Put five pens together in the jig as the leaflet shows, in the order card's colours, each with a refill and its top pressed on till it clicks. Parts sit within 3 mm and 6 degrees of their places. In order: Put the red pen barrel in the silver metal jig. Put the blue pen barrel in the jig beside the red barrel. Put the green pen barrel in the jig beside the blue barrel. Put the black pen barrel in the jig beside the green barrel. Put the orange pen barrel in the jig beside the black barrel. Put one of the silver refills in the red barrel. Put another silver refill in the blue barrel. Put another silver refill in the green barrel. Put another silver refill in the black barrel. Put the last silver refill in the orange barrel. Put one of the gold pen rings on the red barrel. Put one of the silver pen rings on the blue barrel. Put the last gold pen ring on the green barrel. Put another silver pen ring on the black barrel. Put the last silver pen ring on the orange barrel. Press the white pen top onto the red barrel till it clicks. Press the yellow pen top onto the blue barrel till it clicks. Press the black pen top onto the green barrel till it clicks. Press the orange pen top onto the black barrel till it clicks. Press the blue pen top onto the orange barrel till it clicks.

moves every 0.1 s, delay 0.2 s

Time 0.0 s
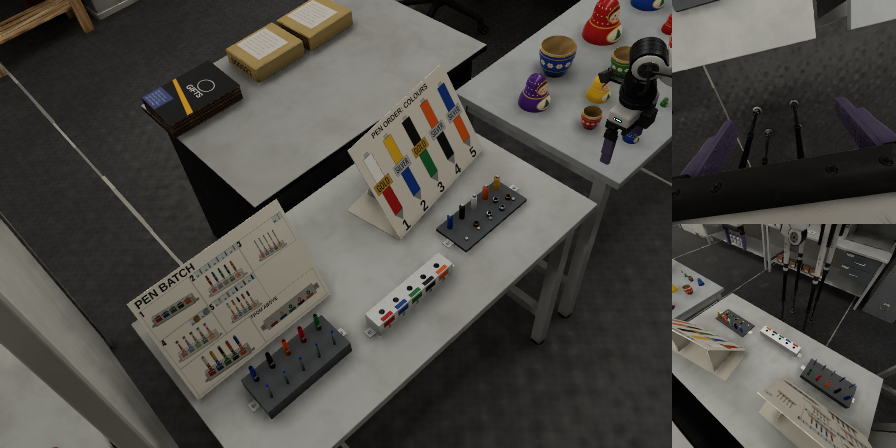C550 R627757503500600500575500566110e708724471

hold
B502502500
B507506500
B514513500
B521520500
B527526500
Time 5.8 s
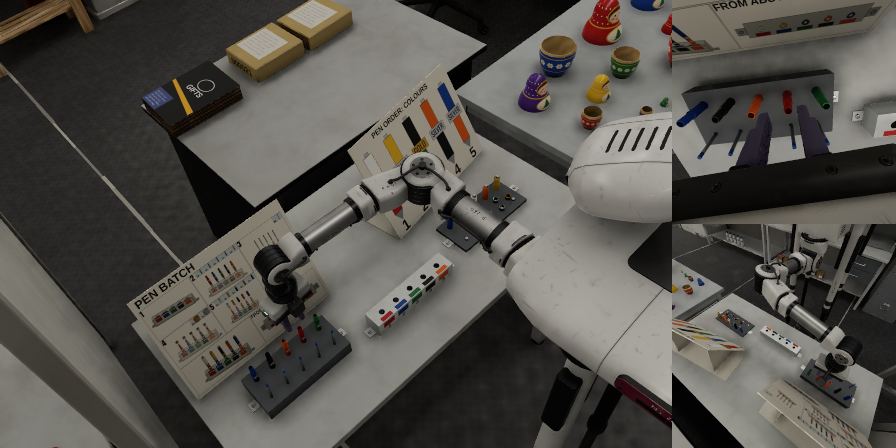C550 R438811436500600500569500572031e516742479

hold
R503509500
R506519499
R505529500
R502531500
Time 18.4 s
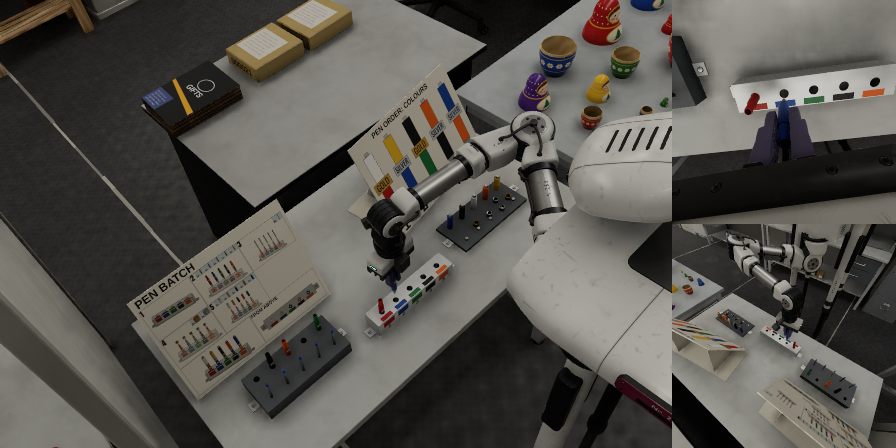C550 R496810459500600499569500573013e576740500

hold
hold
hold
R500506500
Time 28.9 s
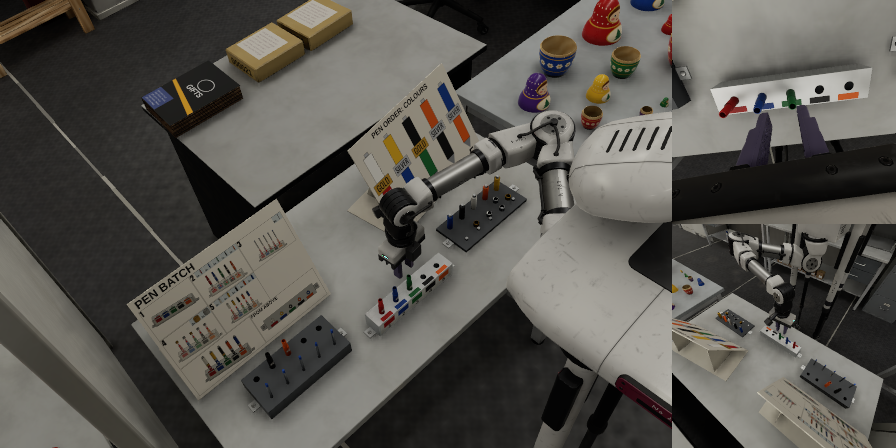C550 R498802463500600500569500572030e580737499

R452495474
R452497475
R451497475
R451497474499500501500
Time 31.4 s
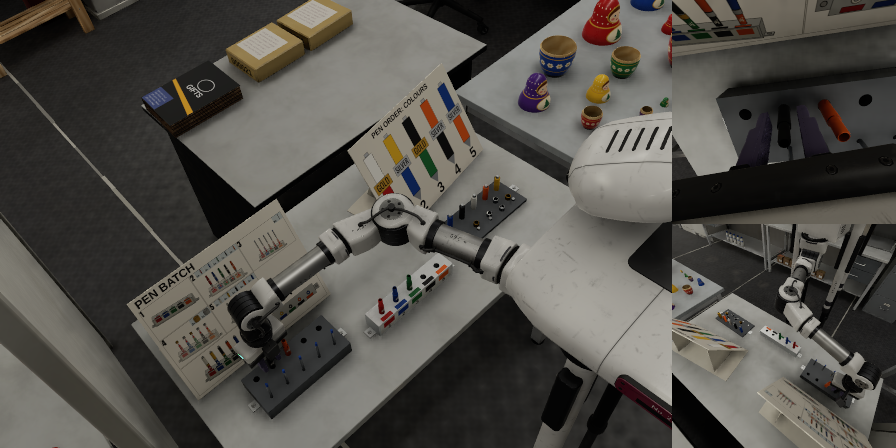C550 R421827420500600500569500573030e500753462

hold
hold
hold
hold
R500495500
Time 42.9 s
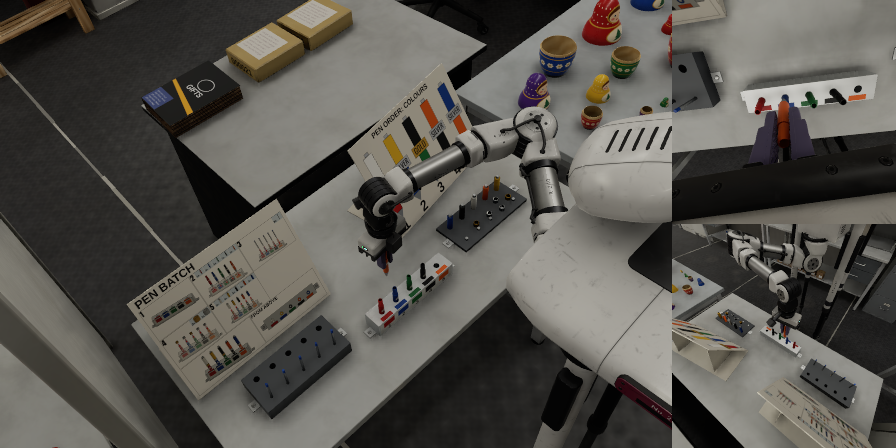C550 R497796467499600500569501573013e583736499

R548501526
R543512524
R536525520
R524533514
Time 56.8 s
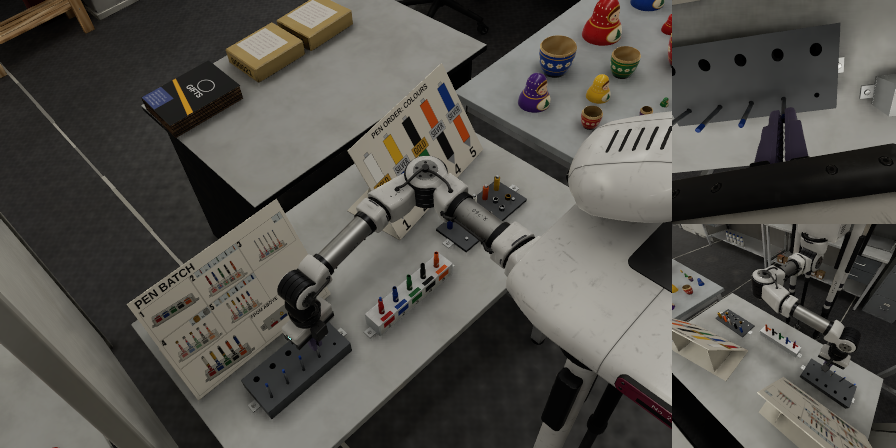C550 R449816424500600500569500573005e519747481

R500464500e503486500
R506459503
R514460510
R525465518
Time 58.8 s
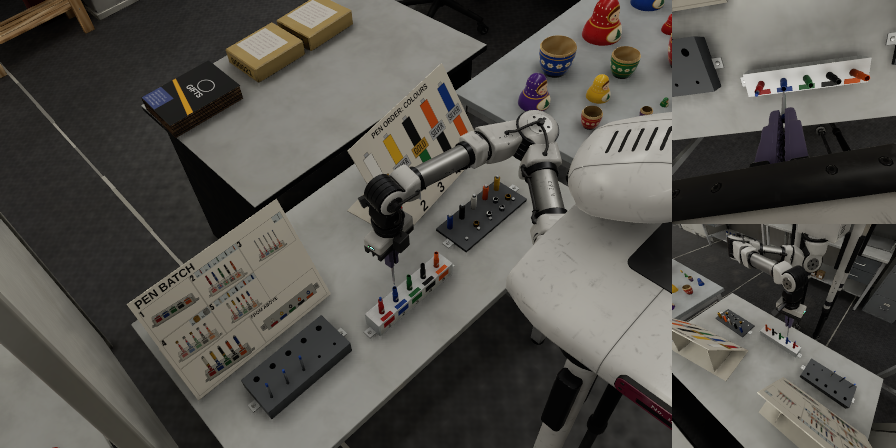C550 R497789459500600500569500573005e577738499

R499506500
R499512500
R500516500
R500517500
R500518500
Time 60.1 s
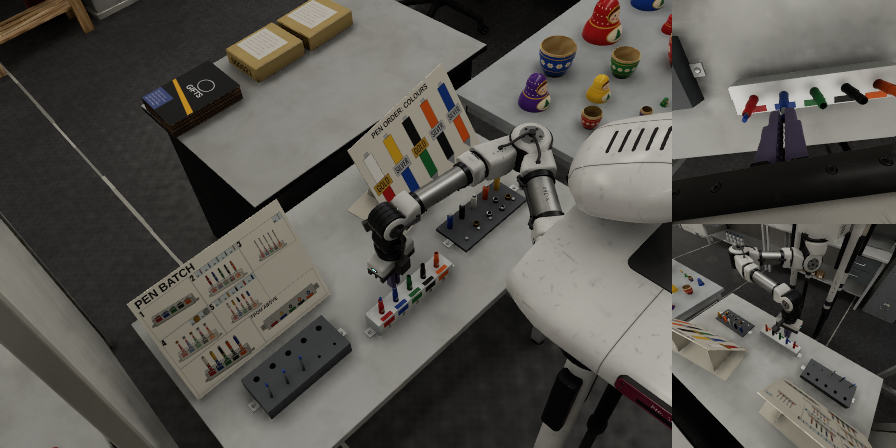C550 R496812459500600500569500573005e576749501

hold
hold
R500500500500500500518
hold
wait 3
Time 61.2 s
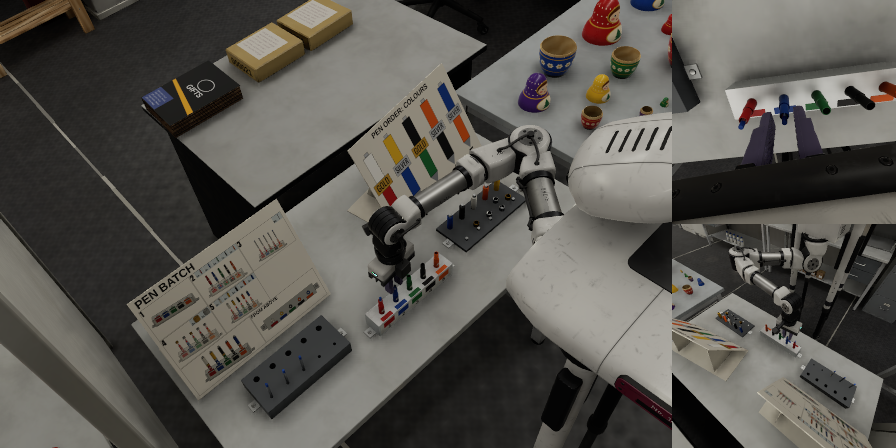C550 R496814459500600500569500573023e576750501

R483474488
R472472479
R461478472
R456485469
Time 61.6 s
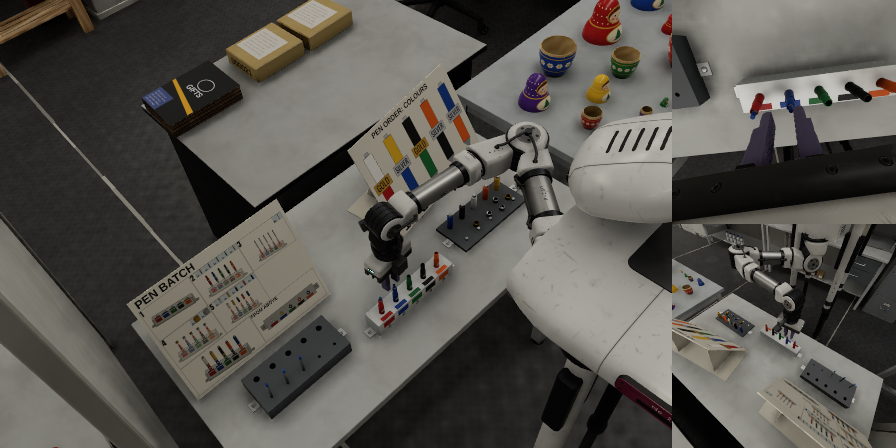C550 R492806456500600500569500573023e568745500

R454491467
R454494466
R453496466
R453496466
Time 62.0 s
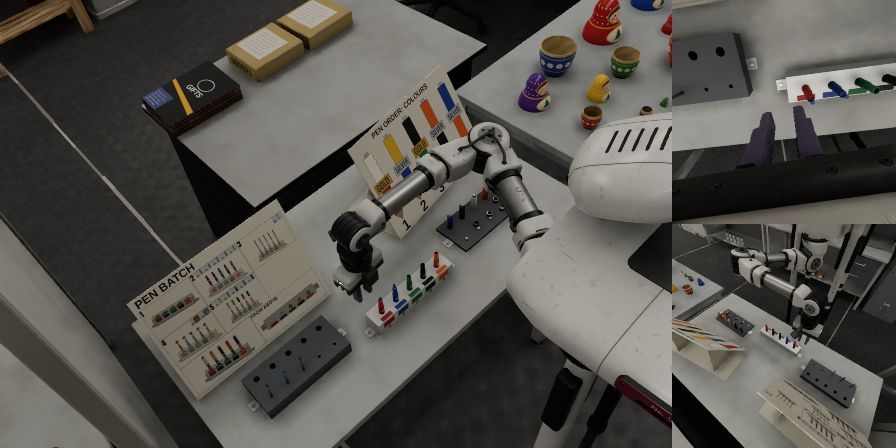C550 R474800442501600500569500573023e544741495

R453497466
R453500466
R456511469
R462524473
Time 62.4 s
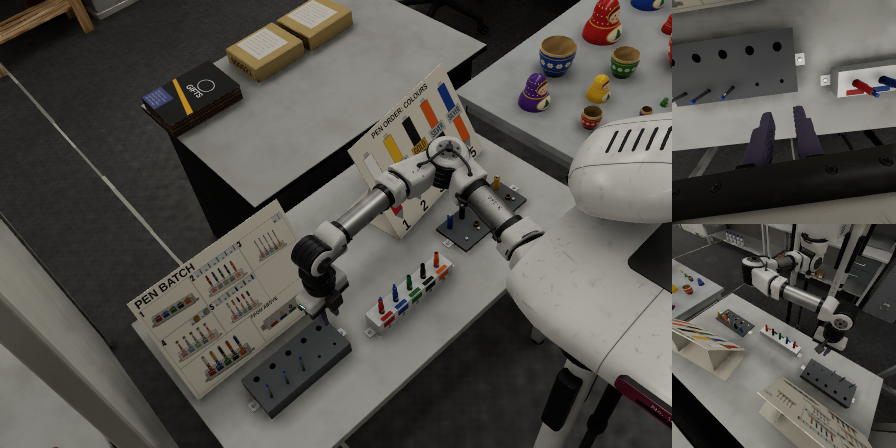C550 R453798426501600500569499573023e522740483

R473535481
R484538490
R493533496
R498524499
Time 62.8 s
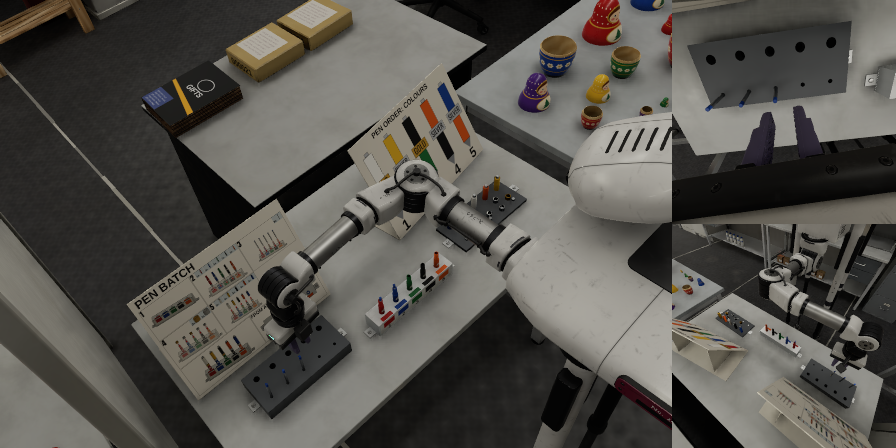C550 R441809417501600500569499573023e510747474

R499512500
R500504501
hold
hold
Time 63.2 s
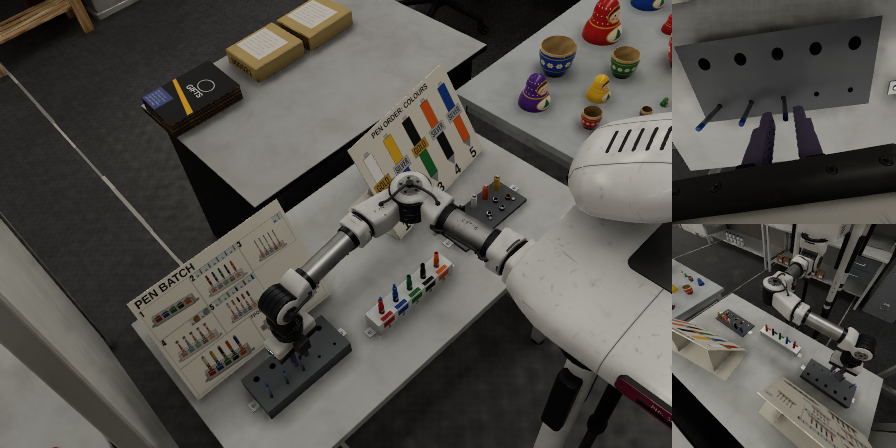C550 R440817416500600500569500573023e510750473

hold
R500500500500500500477
hold
hold
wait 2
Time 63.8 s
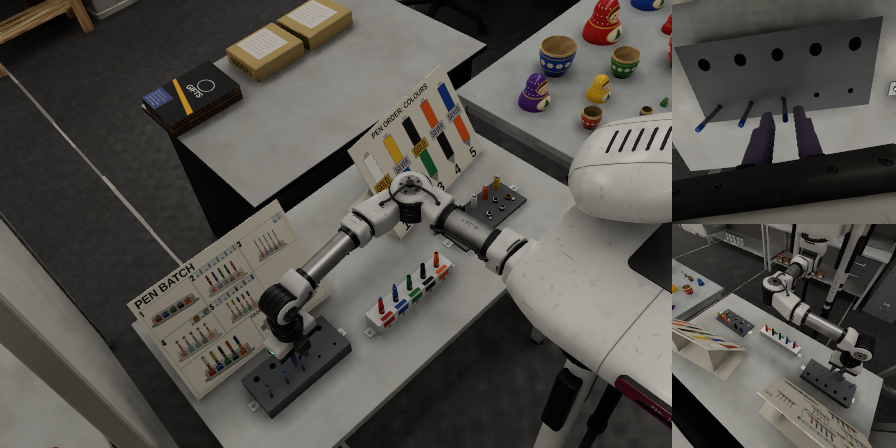C550 R440817416500600500569500573019e510750474

hold
R500499500
R500491500
R500481500e502493501
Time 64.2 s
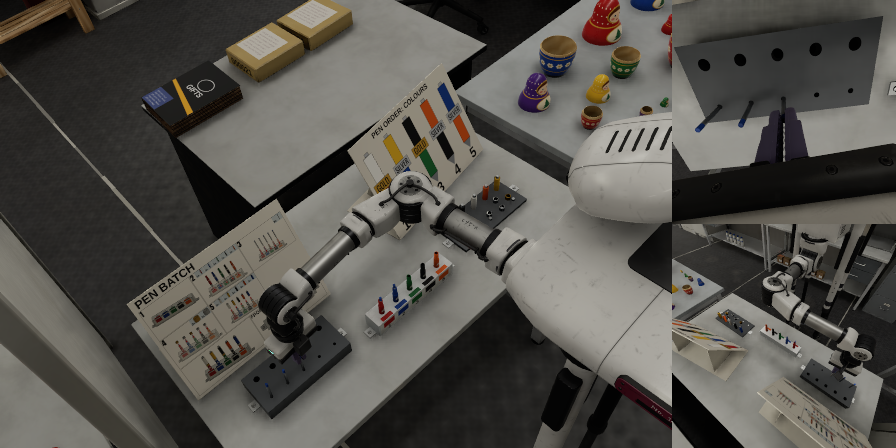C550 R440817416500600500569500573005e510750474

R500469500e500489499
R502461501
R509460506
R518464513
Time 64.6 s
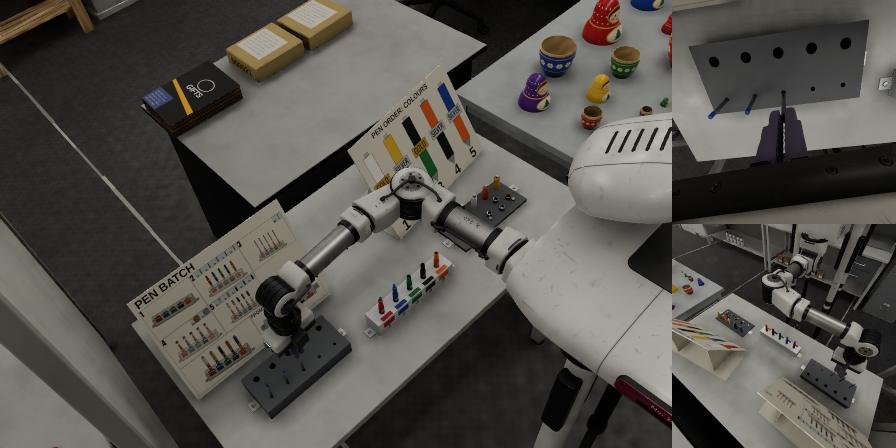C550 R441803417500600500569500573005e510745474

R530471522
R538478528
R543484532
R544487533
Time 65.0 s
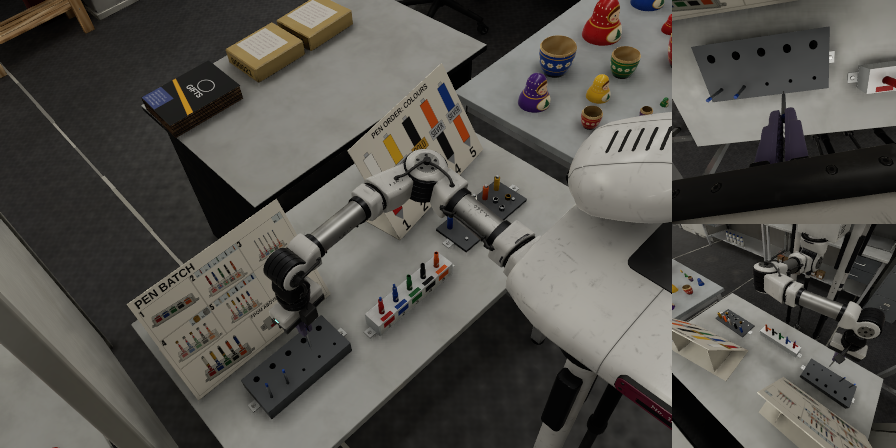C550 R451793425500600500569500573005e521739482

R545490533
R546492533
R546492533
R545492533
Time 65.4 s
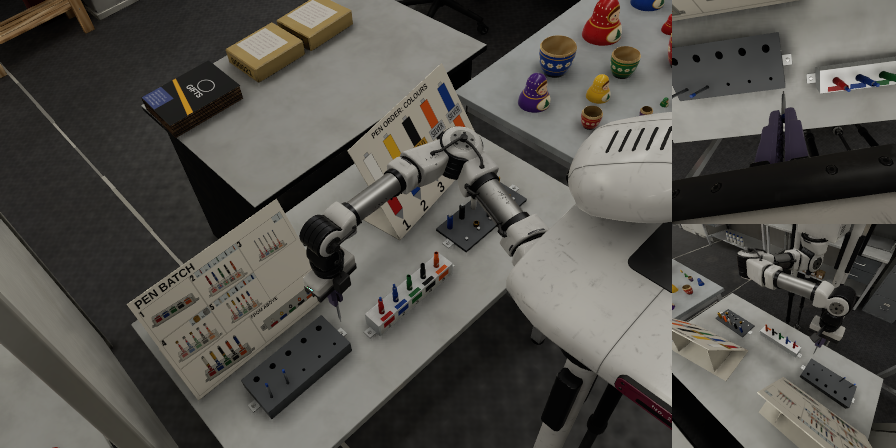C550 R469788439500600500569500573005e542737493

R545492533
R546493534
R546495534
R544499532
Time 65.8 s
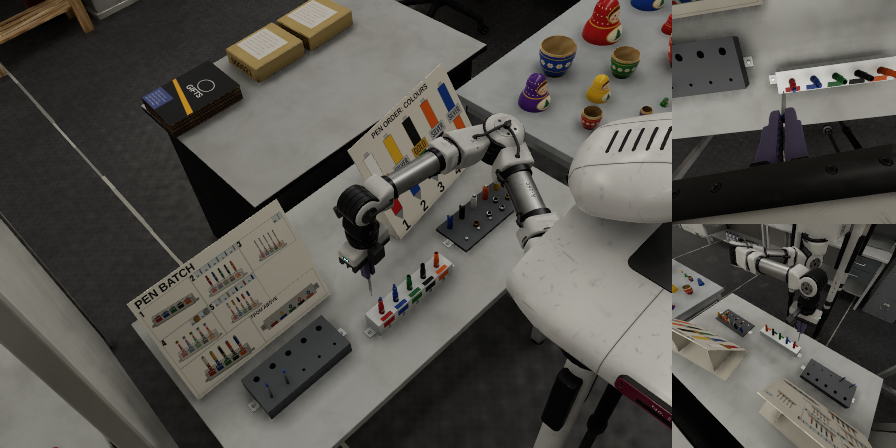C550 R488784453500600500569500573005e565737499

R538505527
R529511522
R518513514
R508513506
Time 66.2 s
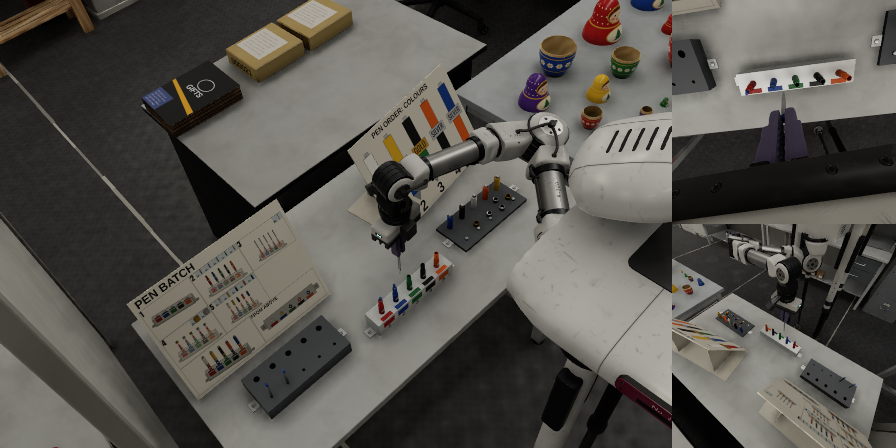C550 R503786465500600500569500573005e586742499

R502508502
R500503500
hold
hold
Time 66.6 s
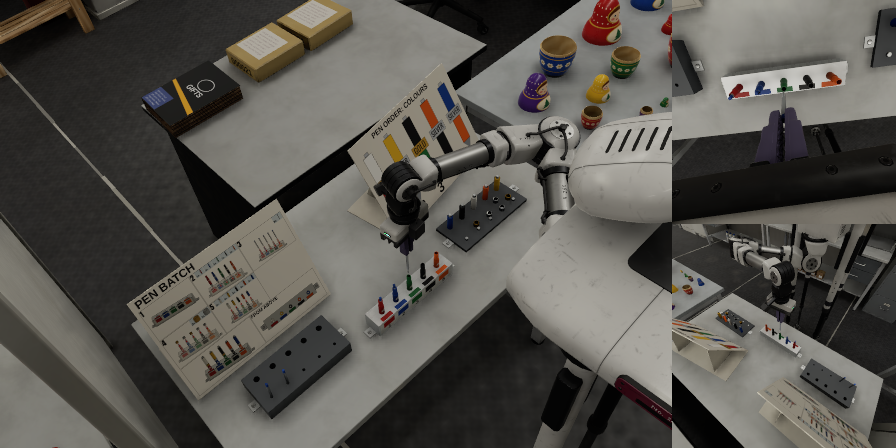C550 R505789467500600500569500573005e589744499

R500506500
R500512500
R500516500
R500517500
R500518501
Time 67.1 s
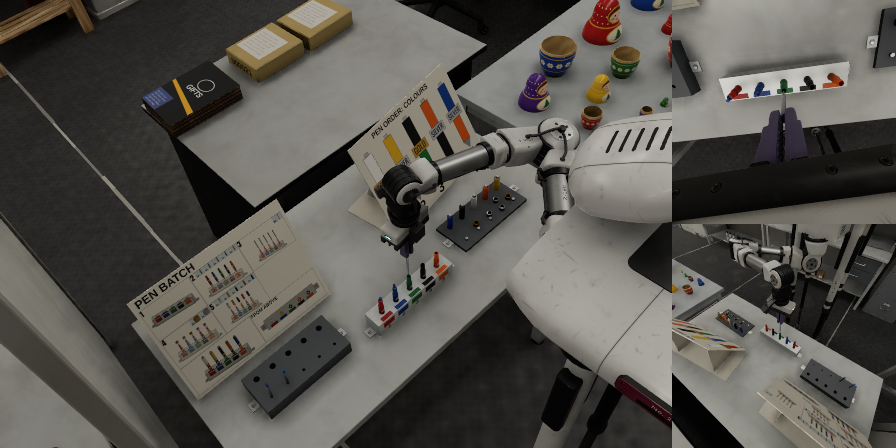C550 R505793467500600500569500573005e589746499

R500520500
R500525500
R500528500
R500527500
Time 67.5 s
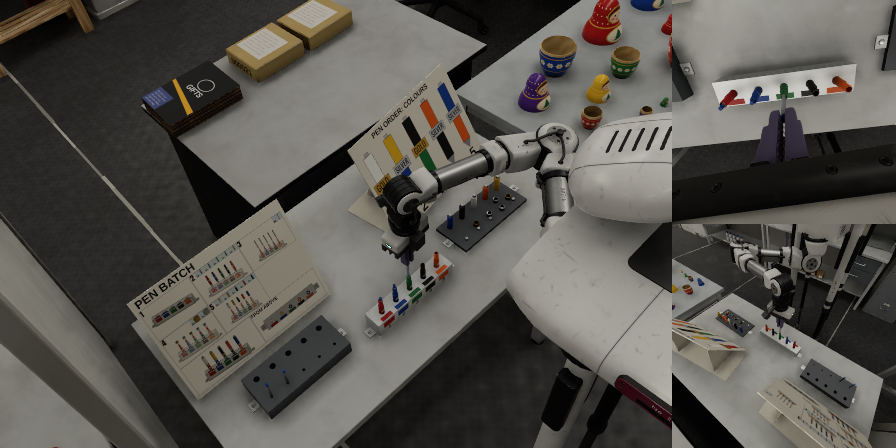C550 R505802467500600500569500573005e589750500

R500523500
R501518500
R500513500
R500507500
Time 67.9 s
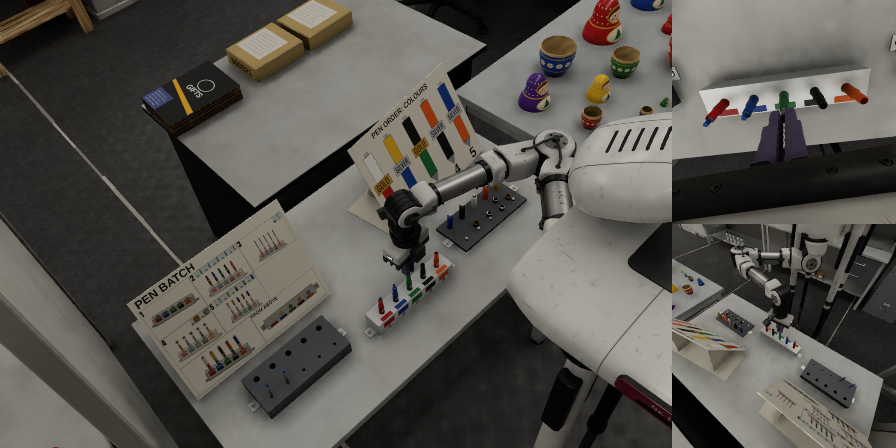C550 R505813467500600500569500573005e590755500

hold
hold
hold
R500499501500500500518
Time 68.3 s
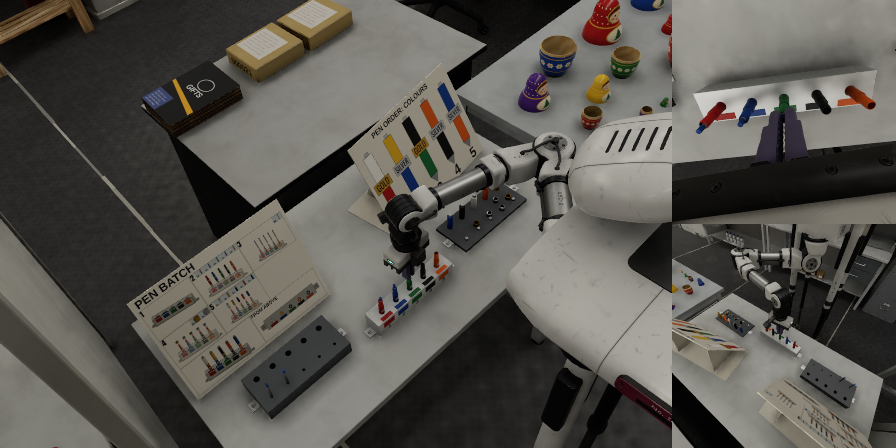C550 R505814467500600500569500573005e590756500

hold
R500500500
hold
hold
hold
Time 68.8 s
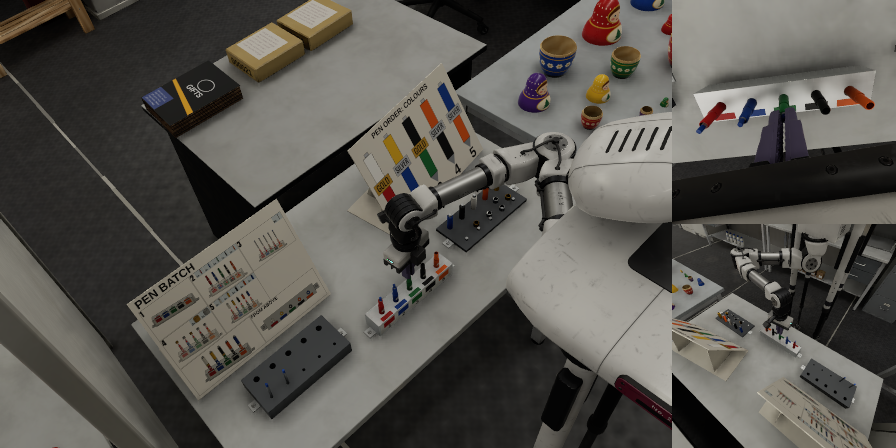C550 R505814467500600500569500573023e590756500

R499495499
R497486498
R490478492
R478474484
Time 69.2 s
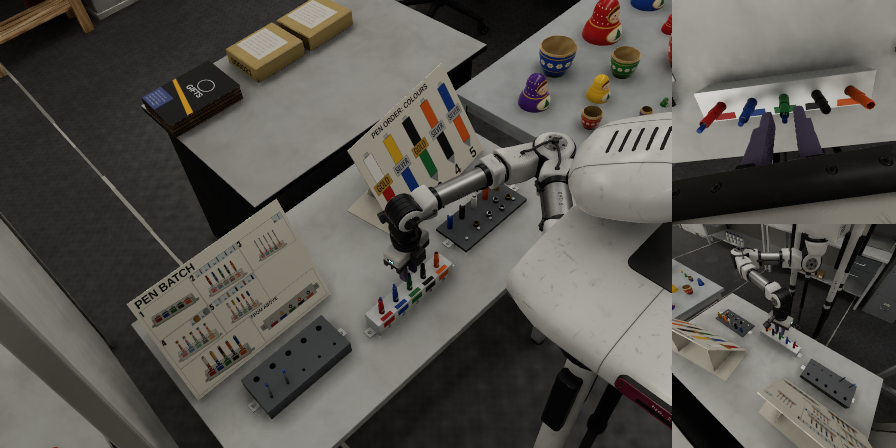C550 R505811466500600500569500573023e589755500

R466477475
R459483470e443492502
R456490467
R455495466
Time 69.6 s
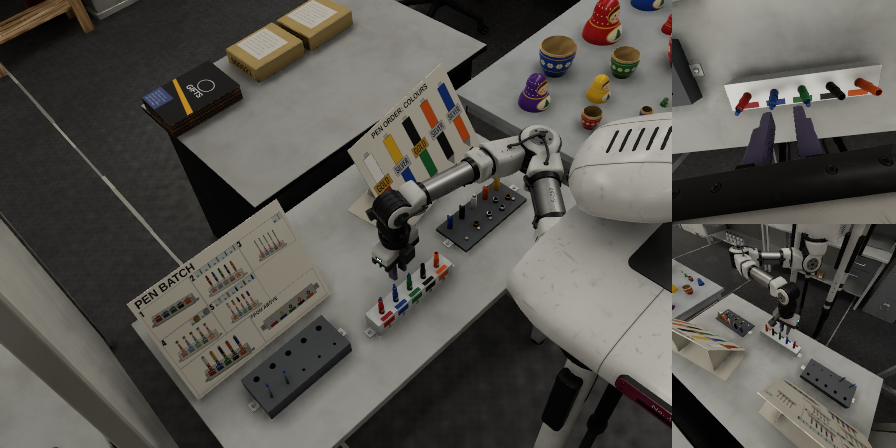C550 R495803459500600500569500573023e572749501

R454498466
R454499466
R454499466
R454498466
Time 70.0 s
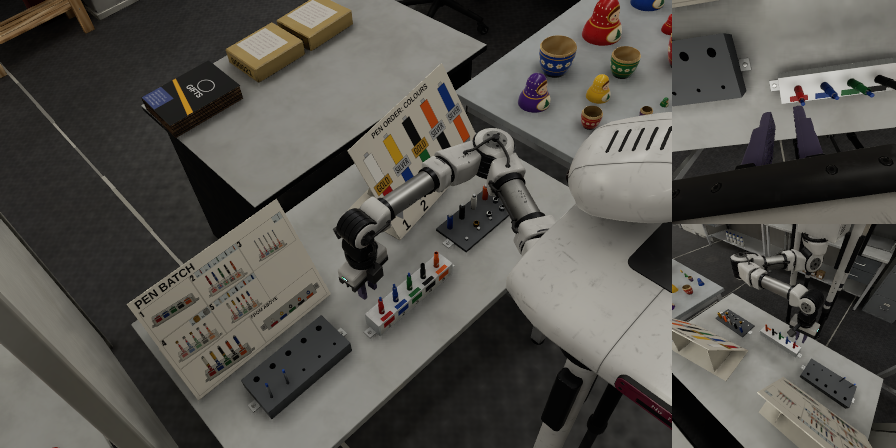C550 R474801442501600500569499573023e546747496

R454498466
R455499466
R455501466
R454502466
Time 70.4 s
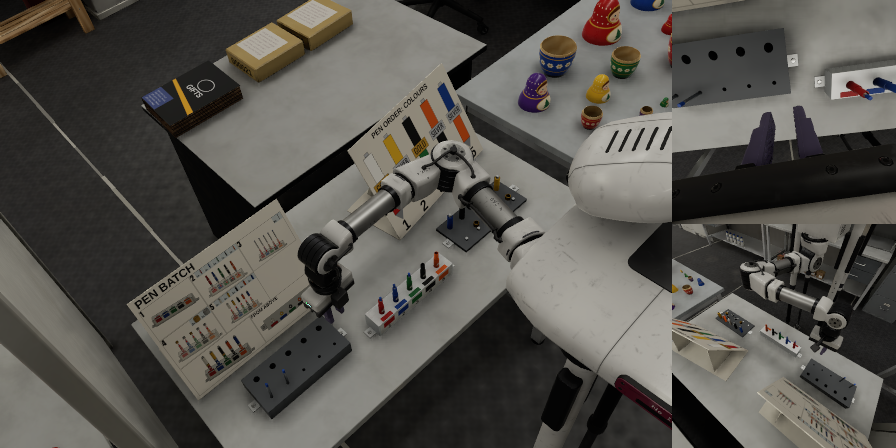C550 R456800428501600500569499573023e525746485

R455507467
R457514468
R465523474
R476532483
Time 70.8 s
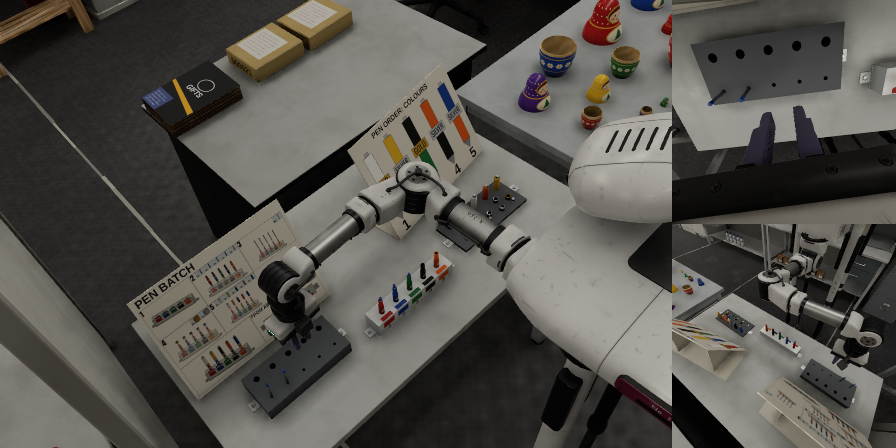C550 R440802415501600500569499573023e507747470

R488533493
R496528499
R499517501
R500508501
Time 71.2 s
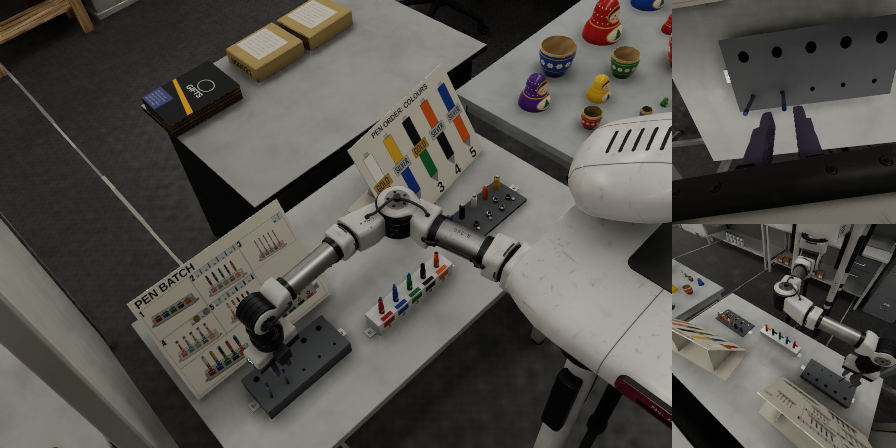C550 R431814408501600500569499573023e502753464

hold
hold
hold
R500500500500500500477
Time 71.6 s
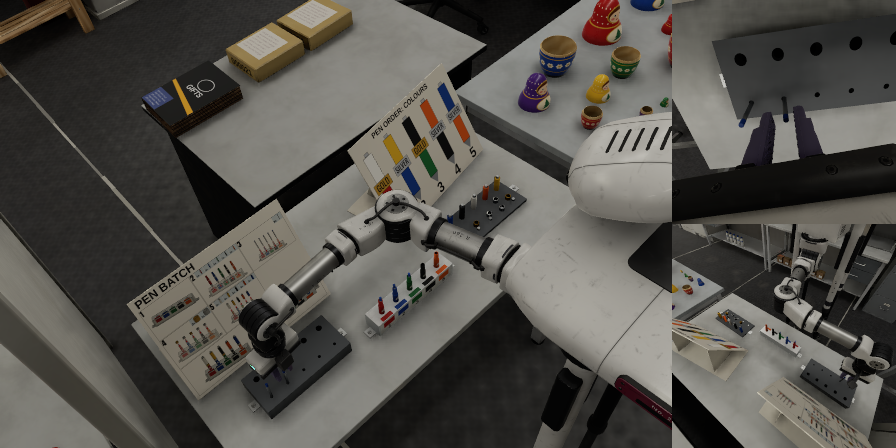C550 R431817408500600500569500573023e502754464

hold
hold
hold
hold
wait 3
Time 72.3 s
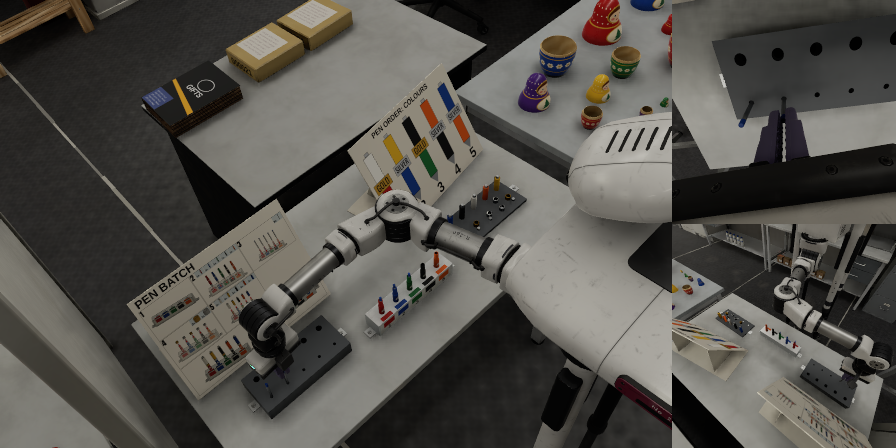C550 R431817408500600500569500573005e502754464

R500495500e501502501
R500486500
R500475500
R500463500
R506459504
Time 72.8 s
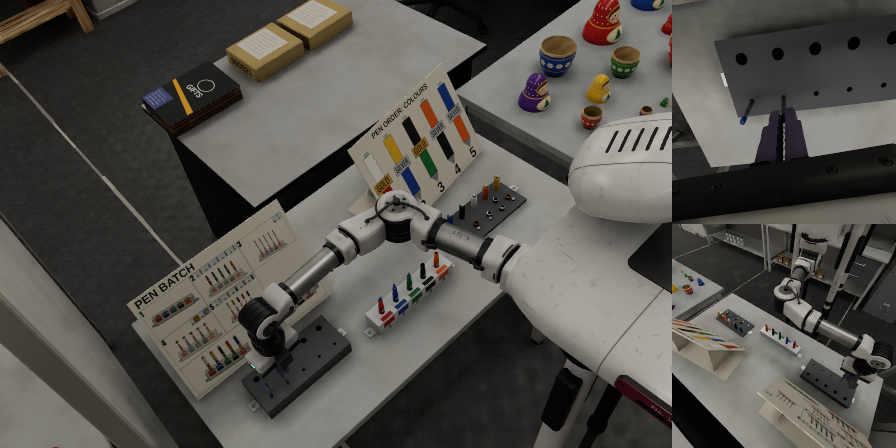C550 R431813409500600500569500573005e502752465

R514461511
R525469519
R535477526
R541483531
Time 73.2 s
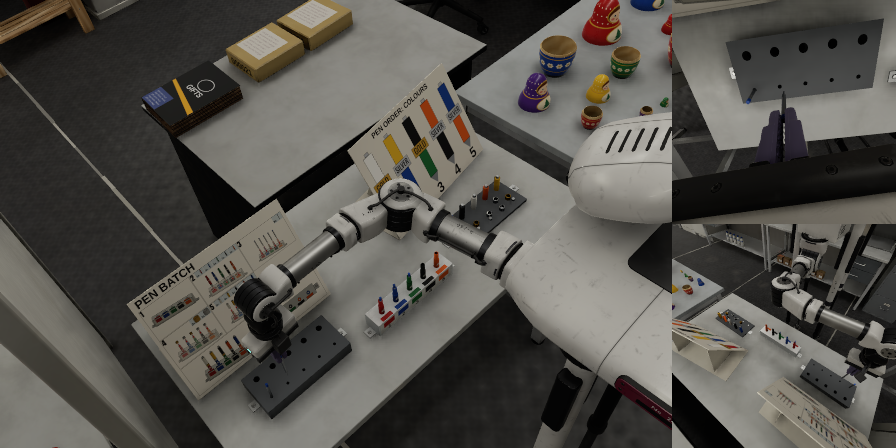C550 R436796413500600500569500573005e507744469

R544488533
R545491534
R545494534
R545494534
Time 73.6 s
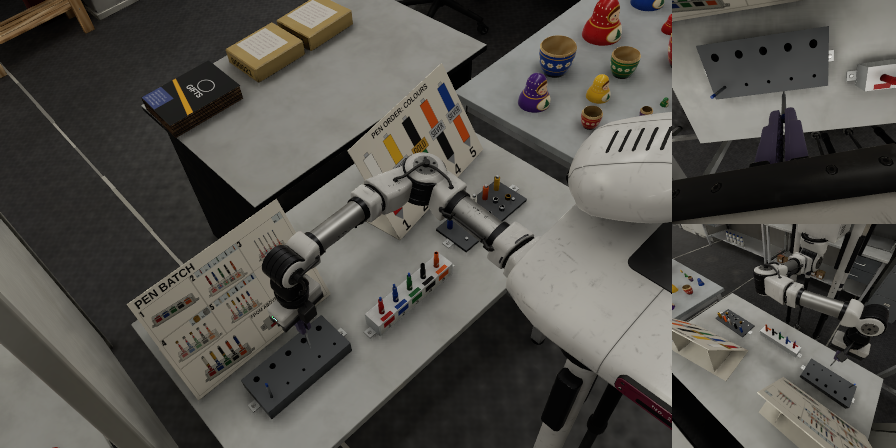C550 R451791425500600500569500573005e523741484

R545494534
R545493533
R545493534
R545493534e557497514
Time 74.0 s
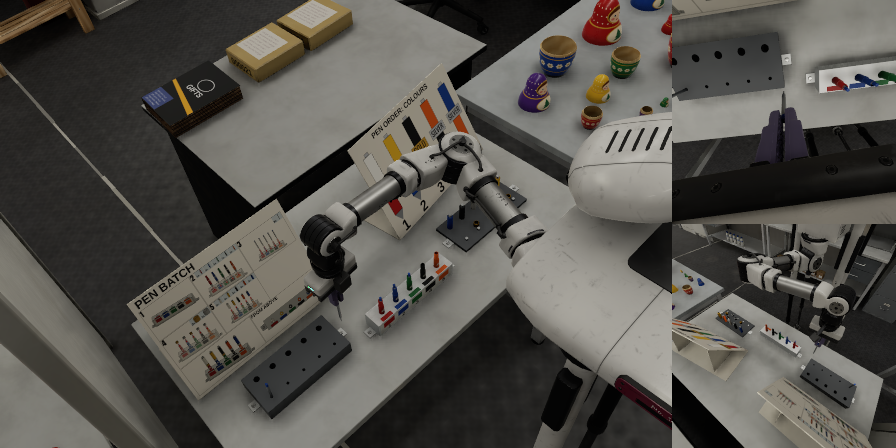C550 R470788439500600500569500573005e544741494

R545494534e560490509
R545494533e561491505
R545494533
R545496534e561496497
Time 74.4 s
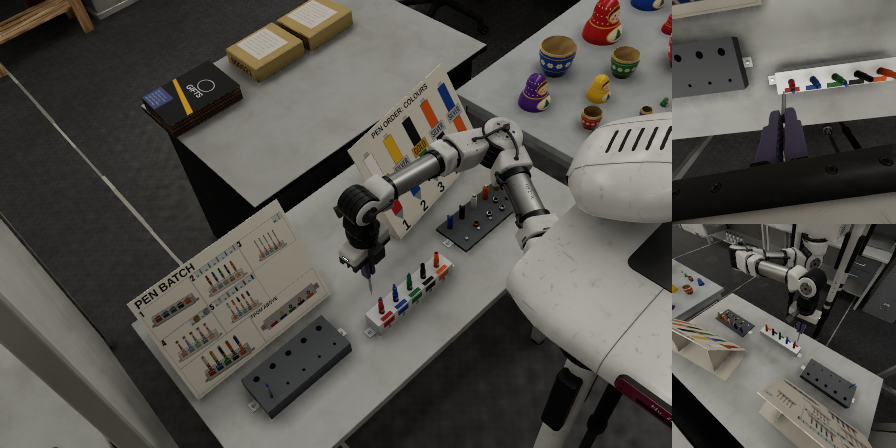C550 R490785455500600500569500573005e568738499

R545499534e562490491
R541503530e555498490
R534509525e543508491
R523514518
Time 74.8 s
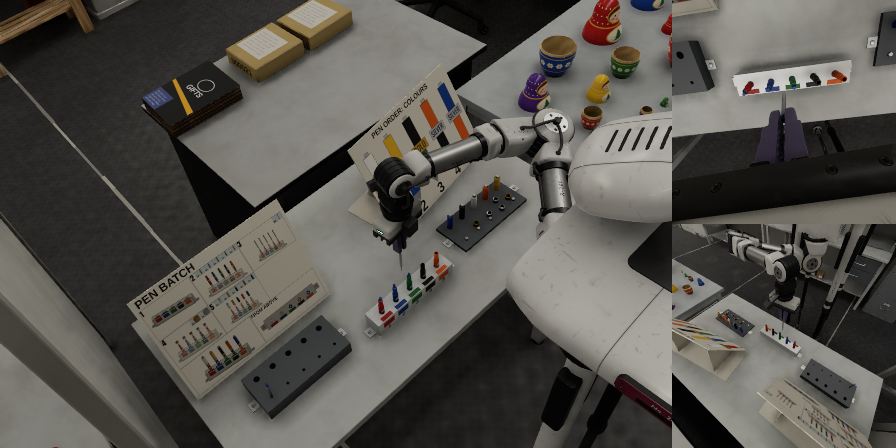C550 R506784468500600500569500573005e593737497

R512515510
R505511503
hold
hold
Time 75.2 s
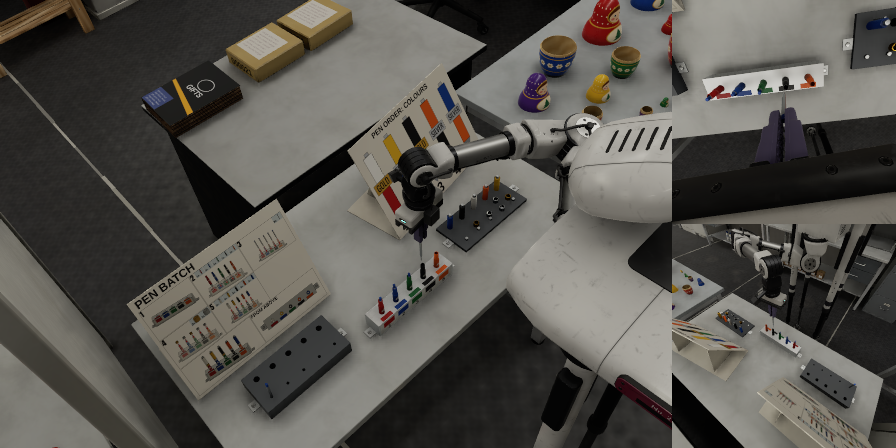C550 R514789474500600500569500573005e601741496

hold
R499506501
R499512501
R500516500
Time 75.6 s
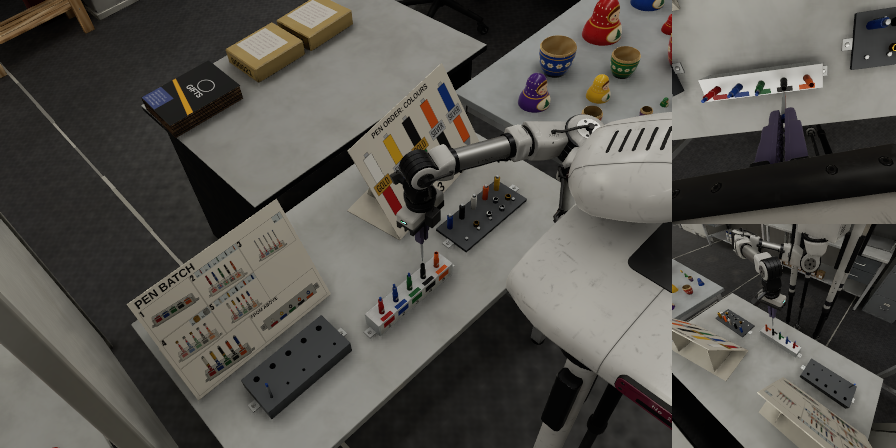C550 R514790474500600500569500573005e602742496

R500516500
R500518500
R500520500
R500525500
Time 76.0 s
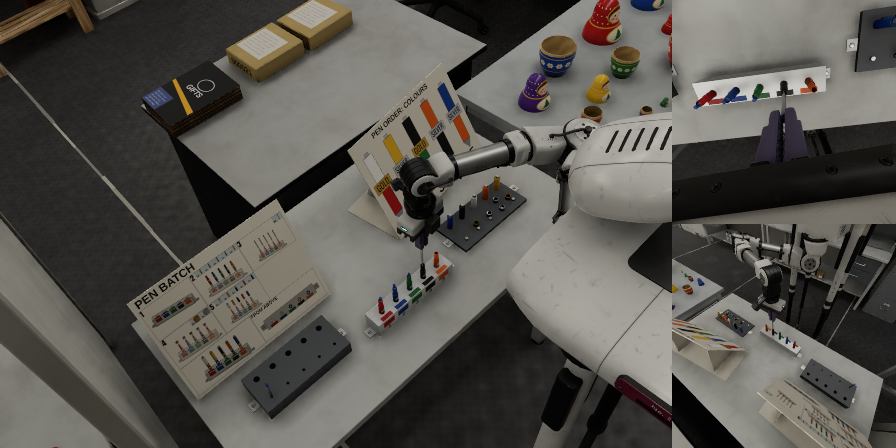C550 R514797475500600500569500573005e602745496

R500528501
R500527501
R500523500
R500518500
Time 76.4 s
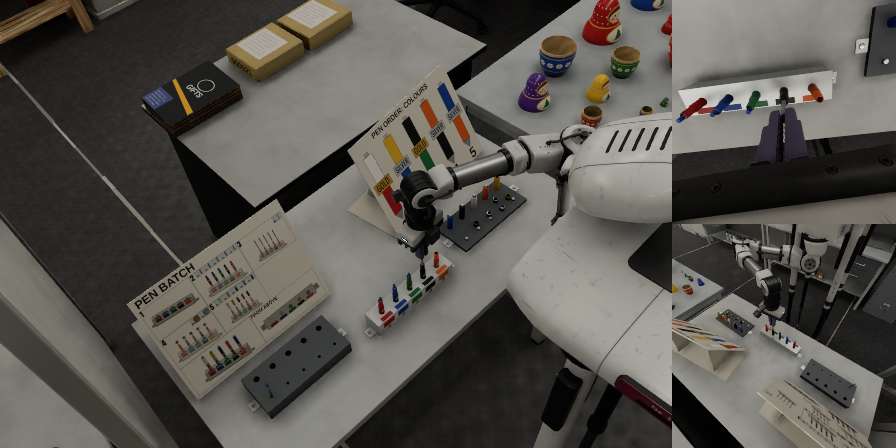C550 R514808475500600500569500573005e602751497

R500513500
R500507500
hold
hold
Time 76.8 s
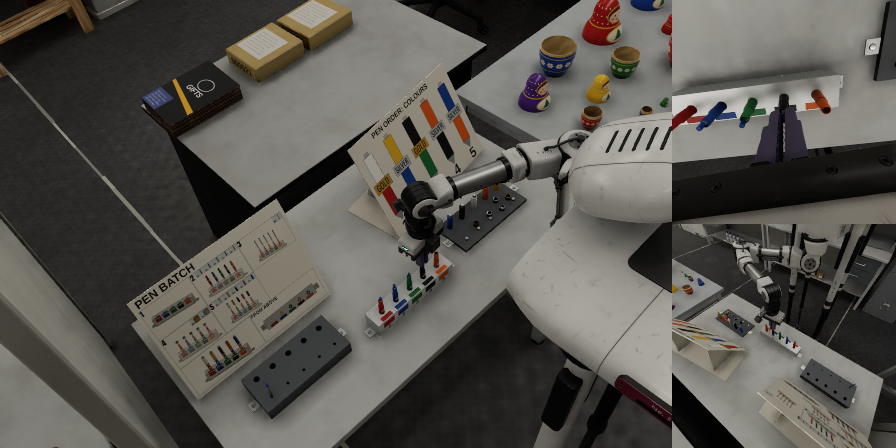C550 R514814475500600500569500573005e602753497

R500500500500500500518
hold
hold
hold
hold
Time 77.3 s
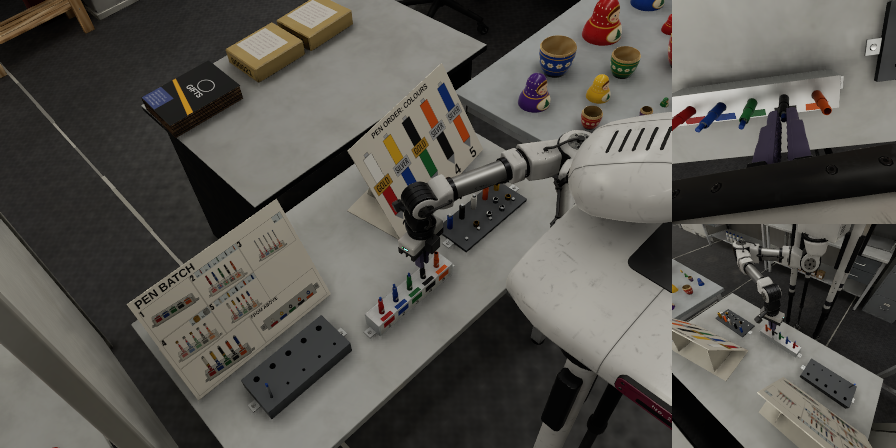C550 R514814475500600500569500573023e602753497

hold
R500498500
R499490499
R495481497
R486473489
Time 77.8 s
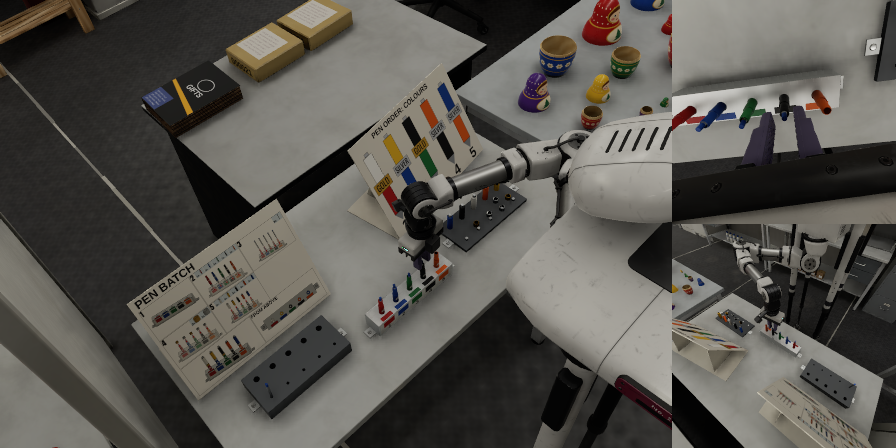C550 R514812474500600500569500573023e602753497

R475470481
R464476473
R458485469
R455493466
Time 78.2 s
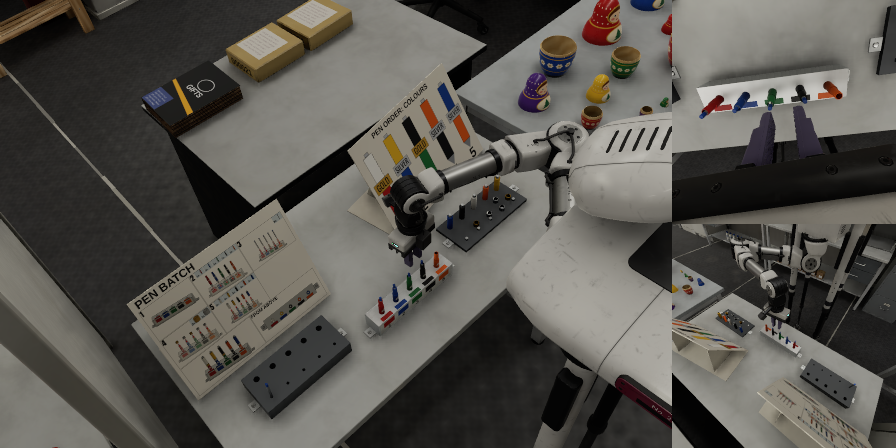C550 R505801467500600500569500573023e589746499

R454498465
R454501465
R454501465
R455501465
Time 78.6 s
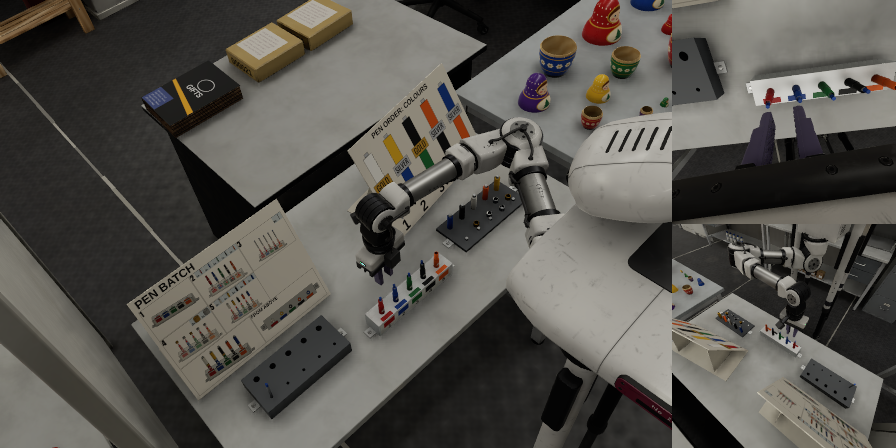C550 R486800453501600500569499573023e563743500

R455501465e444501486
R454502465e446503483
R454502465e446502478
R454501466e449502475
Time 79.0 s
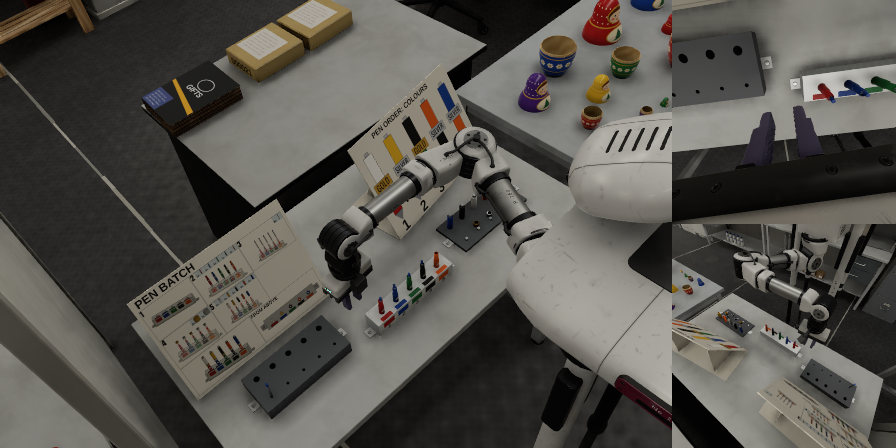C550 R468800438501600500569499573023e539743493

R455501466
R455501465
R454502465
R454502466
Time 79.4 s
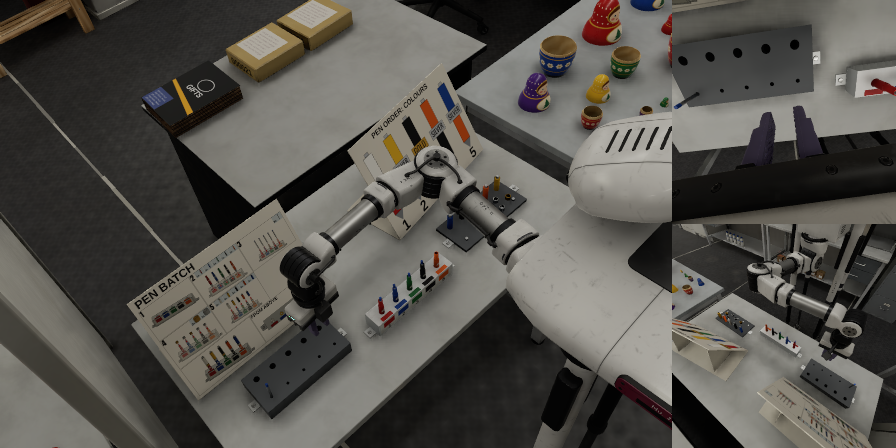C550 R450801423501600500569499573023e518743481

R455503466
R456508467
R459515469
R469525478
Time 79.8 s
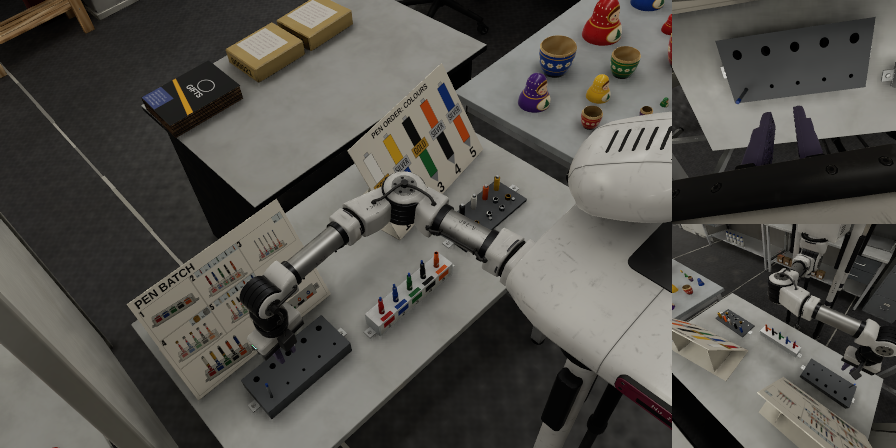C550 R431803408501600500569499573023e502745463

R481532487
R491530495
R497522500
R500512501
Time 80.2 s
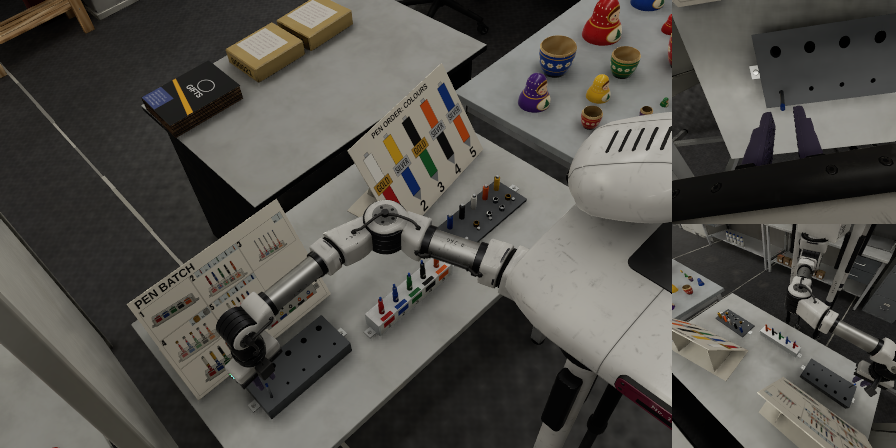C550 R422815400501600500569499573023e495751453

hold
hold
hold
R500500500500500500477
hold
